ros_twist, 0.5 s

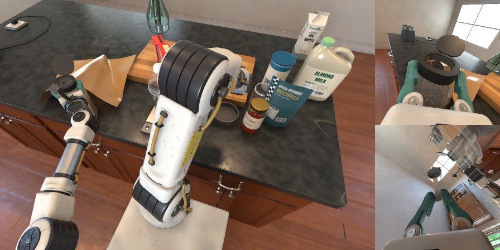R 147 -510 276, 100 9 1, -5 59 -81, 8. L 528 -416 178, 81 -59 -2, -59 -81 -1, 72. Camera -37 -72 663, 18 -55 -82, -95 -32 0

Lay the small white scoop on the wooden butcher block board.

right_twist: {linear: {x: -0.022, y: -0.122, z: -0.038}, angular: {x: -1.71, y: 0.54, z: 0.31}}
right_gripper: {position: 0.000}
left_twist: {linear: {x: -0.049, y: 0.034, z: 0.002}, angular: {x: 0.00, y: 0.00, z: 0.00}}
left_gripper: {position: 0.072}
